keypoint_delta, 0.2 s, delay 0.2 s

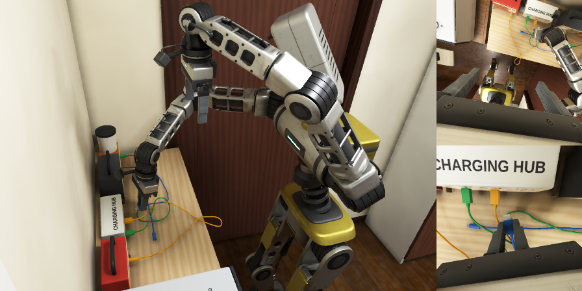R -221 857 862, -14 98 -10, -53 1 85, 16. L -36 408 755, 0 100 0, -30 0 95, 110. Base. Camera 1777, 3 57 82, 100 -5 0

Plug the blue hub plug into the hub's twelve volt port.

R470520506482501523508500500 B500500500
